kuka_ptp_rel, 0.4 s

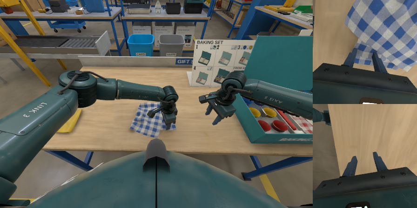R joints 66 58 -78 109 -105 85 124, 421 -261 94, 0 0 -100, 95 30 1, 48. L joints 79 1 -109 73 -95 68 -1, 439 -53 14, -1 -1 -100, 97 23 -1, 46. Torso joints 425. Base. Head 0 49. Camera 107 0 550, 66 0 -75, 0 -100 0

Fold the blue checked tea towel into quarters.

L: PTP_REL {A1 -0.13, A2 -0.13, A3 0.15, A4 -1.05, A5 0.22, A6 -0.04, A7 -0.98}
L: GRIP(34.6)
